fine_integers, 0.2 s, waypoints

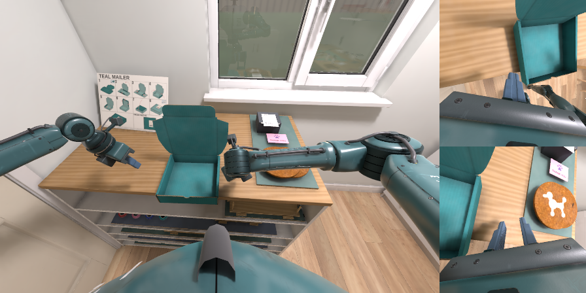R 481 -91 964, 56 -21 -80, 27 -87 42, 30. L 478 285 997, 21 -29 -93, -44 -88 18, 0. Base. Camera 112 -1 1422, 73 -1 -68, -1 -100 0
48062,-9101,96395,26434,5481,7546,3000,47848,28546,99690,28018,-6165,4032,0,0,0,0

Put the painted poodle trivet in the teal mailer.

47279,-11654,96714,25040,7050,7637,3000,47840,28545,99678,28022,-6165,4031,0,-5,8,3
